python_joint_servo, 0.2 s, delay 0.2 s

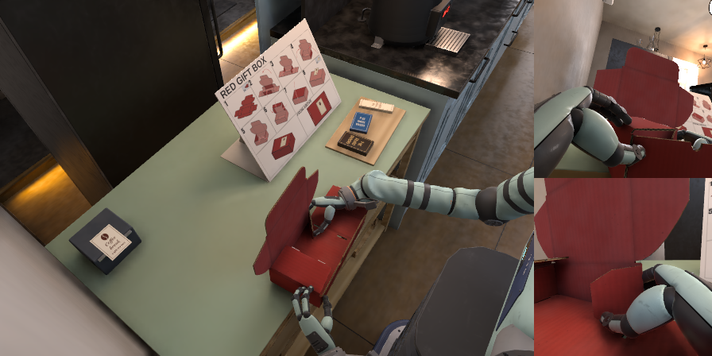R joints 19 14 -17 88 95 -44 -4, 496 -22 12, -1 86 -50, 91 21 34, 27, tips 20 23 104, 18 66 105, 4 60 105. L joints -17 12 -8 117 125 -29 -46, 380 136 67, 46 -85 -25, -79 -27 -55, 33, tips 12 -14 104, 18 -56 104, 3 -64 104. Torso joints 221. Base. Camera 237 406 853, 42 -47 -78, -80 -60 -7
right.servo_j([0.336, 0.246, -0.293, 1.534, 1.652, -0.769, -0.070])
right.gripper.move(0.027)
right.move_thumb(0.020, 0.023, 0.104)
right.move_index(0.018, 0.066, 0.105)
right.move_middle(0.004, 0.060, 0.105)
left.servo_j([-0.303, 0.212, -0.139, 2.042, 2.177, -0.510, -0.796])
left.gripper.move(0.033)
left.move_thumb(0.012, -0.014, 0.104)
left.move_index(0.018, -0.056, 0.104)
left.move_middle(0.003, -0.064, 0.104)
torso.move(0.221)
base.move(0.000, 0.000, 0.000)

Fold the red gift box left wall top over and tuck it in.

right.servo_j([0.335, 0.237, -0.297, 1.526, 1.643, -0.764, -0.084])
right.gripper.move(0.030)
right.move_thumb(0.013, 0.019, 0.104)
right.move_index(0.018, 0.064, 0.105)
right.move_middle(0.004, 0.059, 0.105)
left.servo_j([-0.233, 0.274, -0.107, 1.956, 2.322, -0.685, -0.754])
left.gripper.move(0.017)
left.move_thumb(0.013, -0.020, 0.104)
left.move_middle(0.004, -0.061, 0.105)
